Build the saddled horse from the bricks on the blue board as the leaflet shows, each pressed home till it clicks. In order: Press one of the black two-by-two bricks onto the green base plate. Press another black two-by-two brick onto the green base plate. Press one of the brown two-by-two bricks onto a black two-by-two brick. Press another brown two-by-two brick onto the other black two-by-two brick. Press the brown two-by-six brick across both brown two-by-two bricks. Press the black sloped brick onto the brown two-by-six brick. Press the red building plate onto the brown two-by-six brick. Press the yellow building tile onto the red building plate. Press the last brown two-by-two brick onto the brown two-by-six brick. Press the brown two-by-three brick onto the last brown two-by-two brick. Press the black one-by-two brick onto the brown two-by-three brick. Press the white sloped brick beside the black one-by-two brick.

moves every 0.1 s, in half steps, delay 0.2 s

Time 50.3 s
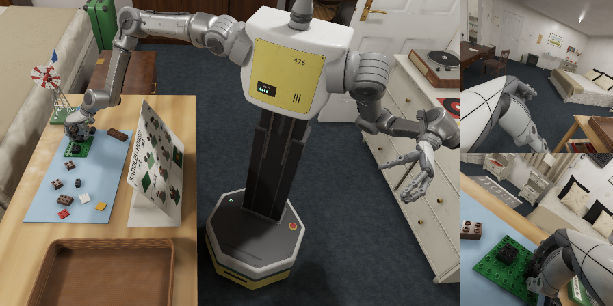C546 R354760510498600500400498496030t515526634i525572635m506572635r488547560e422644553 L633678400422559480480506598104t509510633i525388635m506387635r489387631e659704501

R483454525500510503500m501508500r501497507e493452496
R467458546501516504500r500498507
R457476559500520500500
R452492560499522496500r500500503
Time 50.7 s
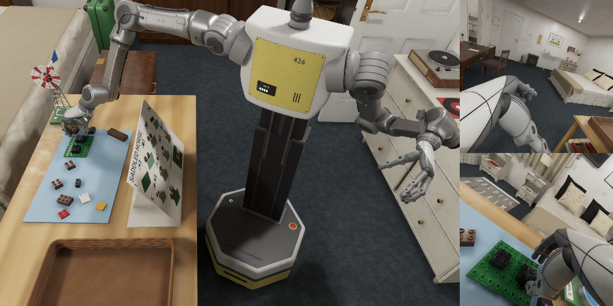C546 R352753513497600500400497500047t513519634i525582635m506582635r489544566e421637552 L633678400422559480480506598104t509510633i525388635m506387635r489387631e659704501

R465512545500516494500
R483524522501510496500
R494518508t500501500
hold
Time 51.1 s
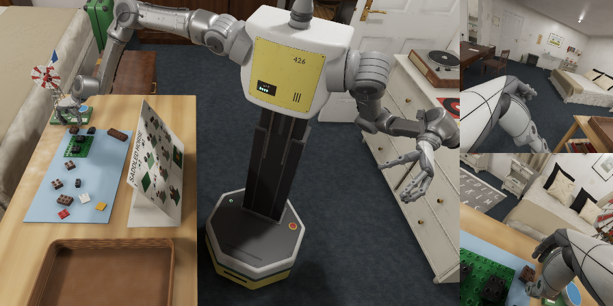C546 R343752525499600499401499514049t513518634i525583635m507583635r489543571e420637552 L633678400422559480480506598104t509510633i525388635m506387635r489387631e659704501

hold
hold
R503518497t500501500i500498500m500499500
R503536497500502500500t501504500i500495500m500496500
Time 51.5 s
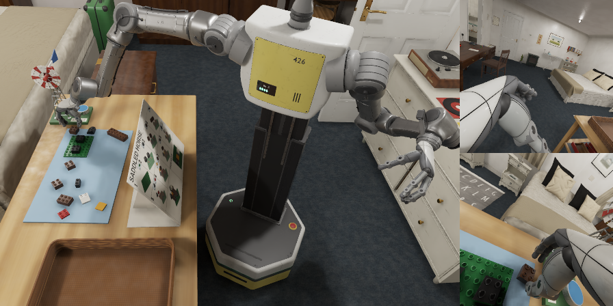C546 R342754526500600500401500516048t513519634i525583635m507583635r489543571e420639551 L633678400422559480480506598104t509510633i525388635m506387635r489387631e659704501

R501532499
R501520499t501504500i500495500m500496500
R503510500t500503500i500495500m500496500
Rt500503500i500495500m500496500
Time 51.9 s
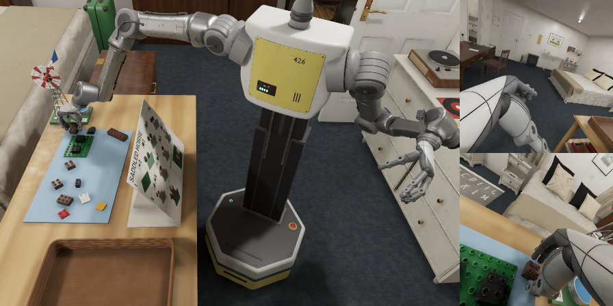C546 R342760526500600500401500517041t514522634i525578635m507580635r489543571e421645550 L633678400422559480480506598104t509510633i525388635m506387635r489387631e659704501

Rt500503500i500495500m500496500
Rt500503500i500495500m500496500
Rt500503500i500495500m500496500
Rt500499501i501500500m500496501
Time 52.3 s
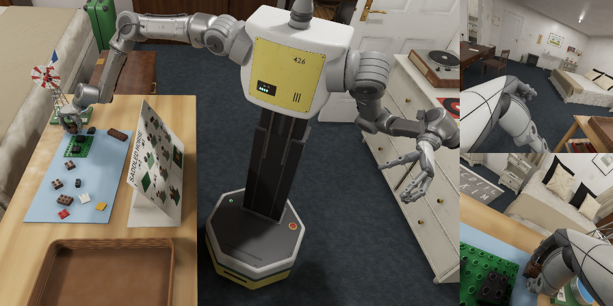C546 R342761526500600500401500517032t514525634i525572635m507575635r489543571e421647550 L634678400422559480480506598104t509510633i525388635m506387635r489387631e659704501

Rt500499500m500496500
R504494499t501507499i500495499m500498499
R504476496499500501500t502522494i498488497m500493496r500501498
R506458492500500506500t504533489i497483495m499488494r500500497
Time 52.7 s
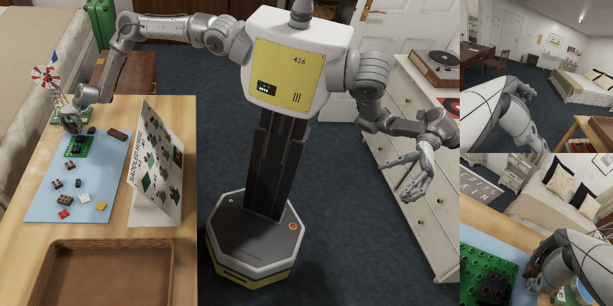C546 R342761526500600500401500517030t514525634i526571636m507571636r489543571e421647550 L633678400422559480480506598104t509510633i525388635m506387635r489387631e659704501

R517450466503494514500t504535487i497482494m499486494r500500497
R531454437503488523500t504534487i497481493m499485494r500500497e503470511
R536466420500486520500t503534488r500500497
R537476414497486508500t503534488r500500497
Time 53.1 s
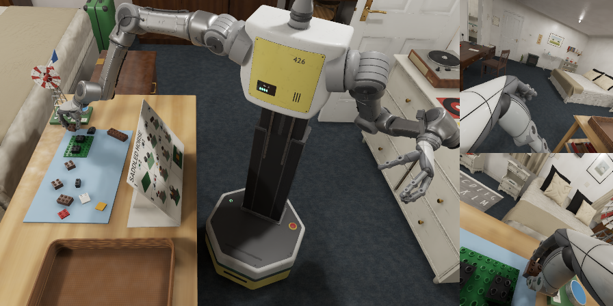C546 R344753521492600501401492514026t515528634i525570636m506570634r489544568e421641552 L633678400422559480480506598104t509510633i525388635m506387635r489387631e659704501

R534486414499486490500t503534487r500501497
R529494416500484477500t503534487r500501497
R524508435500488480500t503534487r500501497
R516518459500494489500t503534487
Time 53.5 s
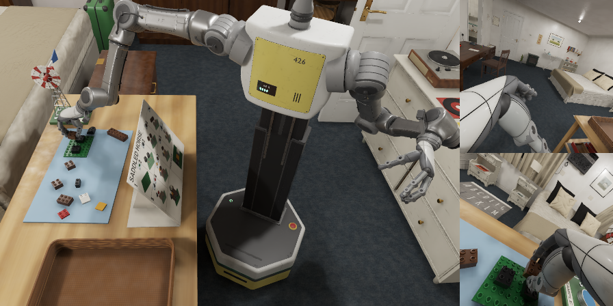C546 R351749502491600499400491504025t515528634i525569636m506570634r489544564e420638551 L634678400422559480480506598104t509510633i525388635m506387635r489387631e659704501

R510514479500496494500t503534487r500501498
Rt503534487
Rt503534487r500501499
Rt502534487
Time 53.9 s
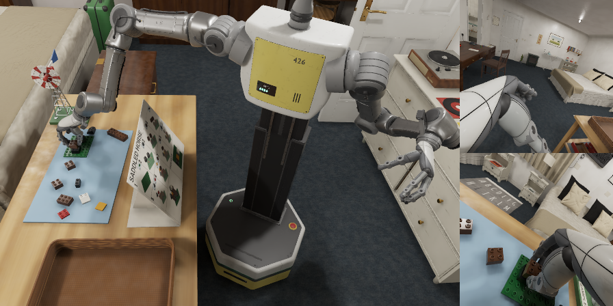C546 R354752494500600500400500498025t515528634i525570636m506570634r489546561e418640546 L633678400422559480480506598104t509510633i525388635m506387635r489387631e659704501

Rt502534487
Rt502534487
Rt502534487
R501502501496500501500t502534487
R500506503493502501500t502534487
R500508503t502534487
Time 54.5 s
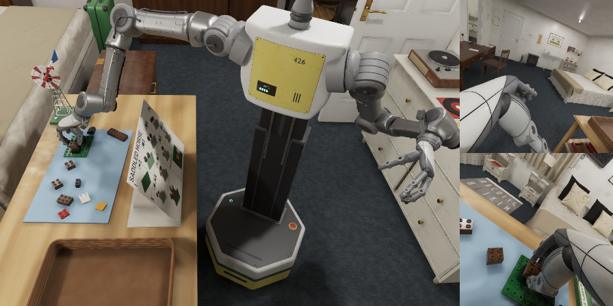C546 R354752494499600499400499498025t515528634i525570636m506570634r489546560e418640546 L633678400422559480480506598104t509510633i525388635m506387635r489387631e659704501

R501506501t502534487
R503506500t502534487
R501506499t502534487
R501508499t501534487
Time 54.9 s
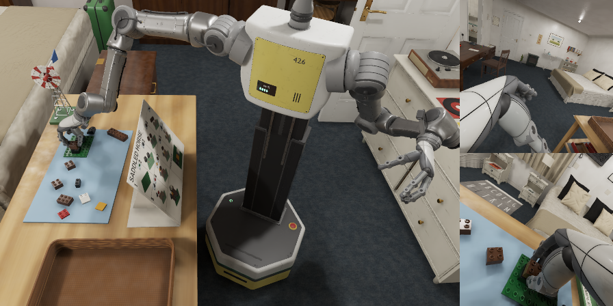C546 R354754495499600496400499499025t515528634i525570636m506570634r489546560e419642547 L633678400422559480480506598104t509510633i525388635m506387635r489387631e659704501

R503514500t501534487
R503518500t501534487
R501522499t501534487
R503520500t501534487
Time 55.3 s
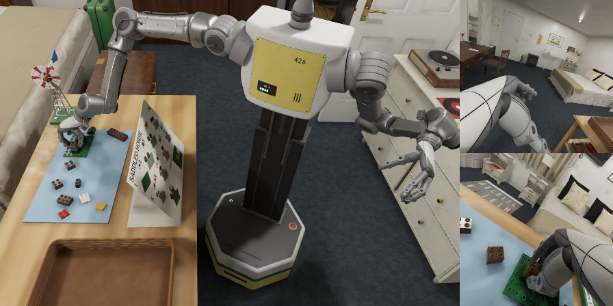C546 R354755495499600496400499499025t515528634i525569635m506570634r489546560e419644547 L634678400422559480480506598104t509510633i525388635m506387635r489387631e659704501

Rt504534487
R503512500t504534487
R503504500t504534487
Rt504534488
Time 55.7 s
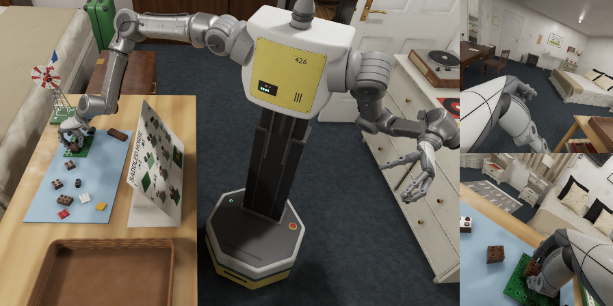C546 R354755495498600496400498499025t515528634i525569635m506570634r489546560e420645547 L634678400422559480480506598104t509510633i525388635m506387635r489387631e659704501

Rt504534488
R503504500t504534487
Rt504534487
Rt502526492i499486496m500489496
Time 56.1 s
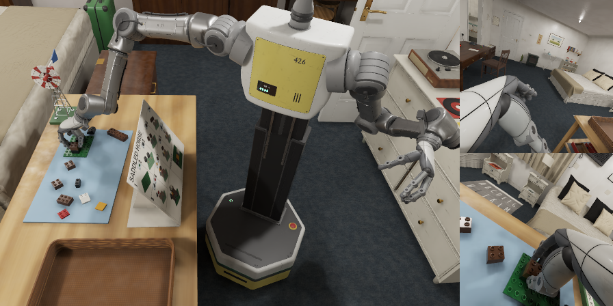C546 R354755495499600496400499499025t515528634i525569635m506570634r489546560e419644547 L634678400422559480480506598104t509510633i525388635m506387635r489387631e659704501

Rt501509498i500495499m500496499
R503502500t500499500i499500500m499500500
Ri499501500m500501500
R503500500
Rt500500499i500501500m500501500
R503492497500498500500t500498500i500503500m500503500
R503474494501496501500t499495500i500508499m500507500r500499503
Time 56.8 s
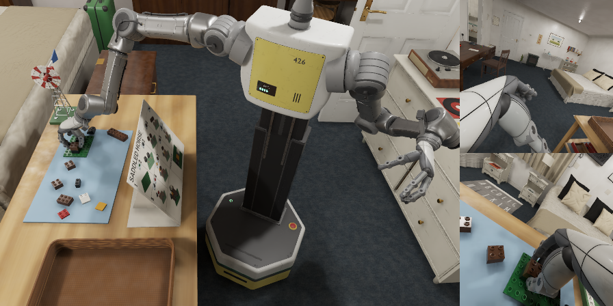C546 R354756495499600496400499499030t515526634i525571636m507572635r489546560e419644547 L633678400422559480480506598104t509510633i525388635m506387635r489387631e659704501

R502458490501490501500t499493500i500510499m500510500r500498506
R503462472503474506500t499494500r500497507e494468497
R505474453504458507500i501504500r500499506
R504488446504450504500t500499500r500500505
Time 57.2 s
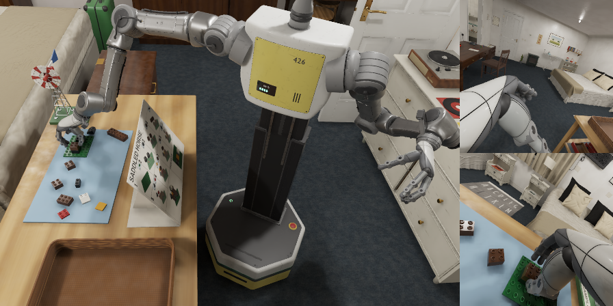C546 R354751493498600497400498495042t514521634i525579635m506579635r489545563e419640548 L633678400422559480480506598104t509510633i525388635m506387635r489387631e659704501

R502498445504448501500r500500503
R501506443503446497500r500500502
R501514446502450493500
R502524459500462494500
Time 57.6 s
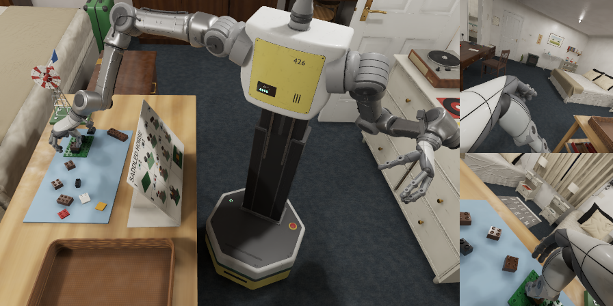C546 R355748482496600499408496461049t513518633i526583635m506583635r489544570e418640546 L633678400422559480480506598104t509510633i525388635m506387635r489387631e660704501

R502528473500476497500
R502518487500488497500
hold
R503498500499500501500
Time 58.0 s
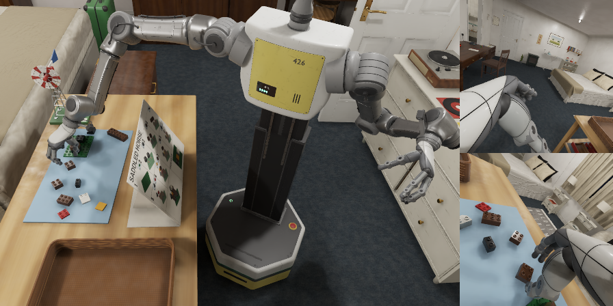C546 R355753474500600500423500436049t513518633i526583635m506583635r489544571e416645540 L633678400422559480480506598104t509510633i525388635m506387635r489387631e660704501

hold
hold
R501516501t500501500i500499500m500499500
R503534500t501504500i500496500m500496500
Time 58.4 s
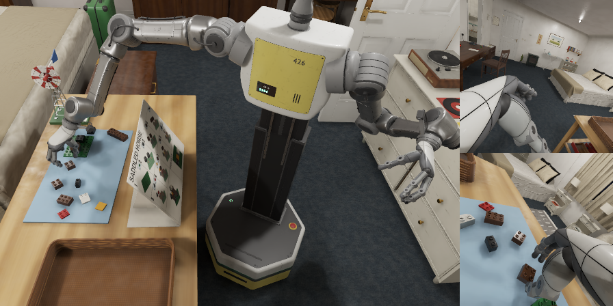C546 R355754473500600500425500434049t513518633i526583635m506583635r489544571e416647540 L633678400422559480480506598104t509510633i525388635m506387635r489387631e660704501

R503532500
R501520501t501504500i500496500m500496500
R503508500i500496500m500496500
Rt500503501m500496501
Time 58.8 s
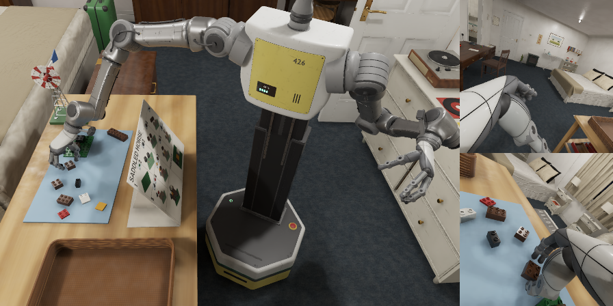C546 R355760473500600500425500434042t514521633i526579635m506580635r489544571e417652539 L633678400422559480480506598104t509510633i525388635m506387635r489387631e660704501

Rt500503501i500496501m500496501
Rt501503500i500496500m500495500
Rt501505500i500495500m500494500
Rt501505500i500494500m501494500
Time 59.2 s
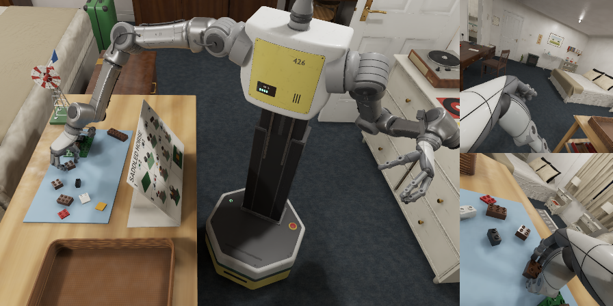C546 R355761473500600500425500434034t514524634i526575635m506575636r489544571e418654539 L633678400422559480480506598104t509510633i525388635m506387635r489387631e660704501

Rt500499500i500498500m501500500
R503494500t501513497i499495498m500494497r500500499
R503472500t503526492i498489496m499488494r500500497
R503448506500502506500t504536486i497484494m499483492
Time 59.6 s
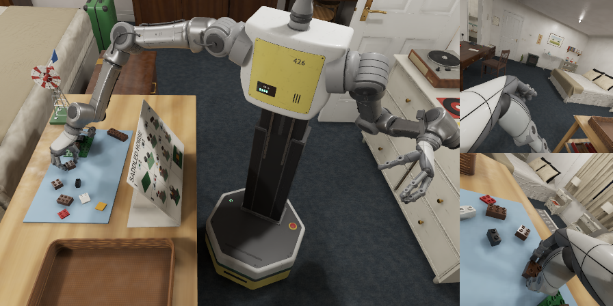C546 R355761473500600500425500434029t514526635i526571636m507571636r489544571e418654539 L633678400422559480480506598104t509510633i525388635m506387635r489387631e659704501

R507436527495514518500t504534487r500500497e518470558
R509436550491526531500t504534487i498483495m499483493r500500497e537488584
R507450571488536537500t503534488r500500497e545510584
R504468582488542531500t503534487r500500497
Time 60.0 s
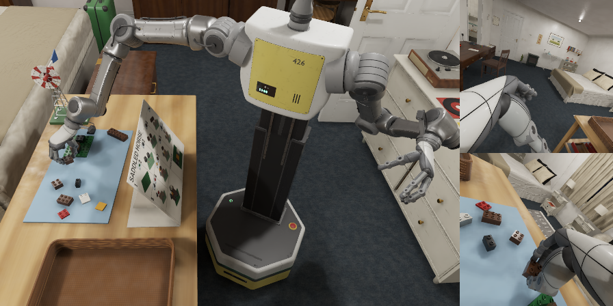C546 R355754474496600499423497436026t515529634i525571635m507570635r489544568e419648545 L633678399422559480480506598104t509510633i525388635m506387635r489387631e660704501

R499484588491546508500t503534487r500501497
R494494589495548483500t503534487r500501497
R493504585496546467500t503534487r500501497
R495514578499544465500t503534487r500501498
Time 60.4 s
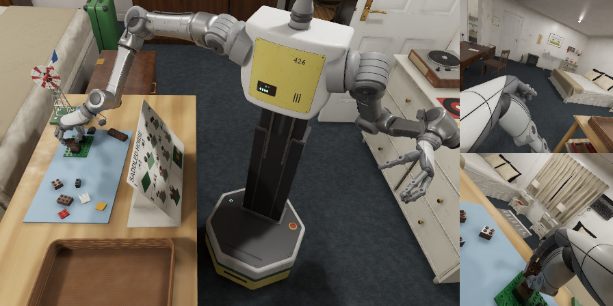C546 R355744492475597497410475465025t515529634i526570635m507570635r489544564e427647560 L634678400422559480480506598104t509510633i525388635m506387635r489387631e659704501

R496528559500532475500t503534487
R499538537500520486500t503534487r500502499
R501528518t503534487
Rt503534487
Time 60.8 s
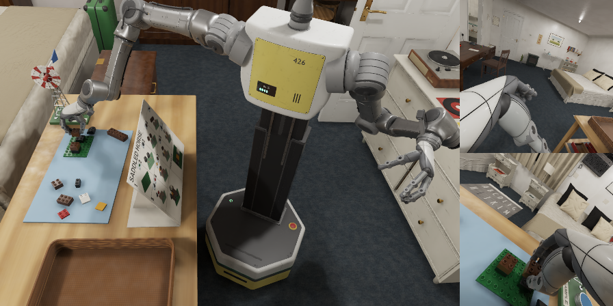C546 R354748509496600499400496495025t515529634i526570635m507570635r489545561e424638558 L633678400422559480480506598104t509510633i525388635m506387635r489387631e659704501

Rt503534487
Rt503534487
Rt503534487
Rt503534487
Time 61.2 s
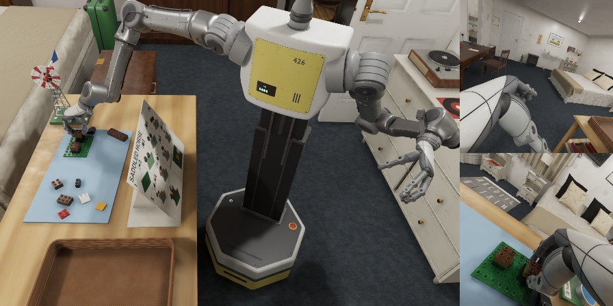C546 R354752511499600499400499499025t515529634i526570635m507570635r489547560e425641558 L633678400422559480480506598104t509510633i525388635m506387635r489387631e659704501

Rt503534487
R501502499t503534487
R501506499500496500500t503534487
R500506500t503534487
R500506500t503534487
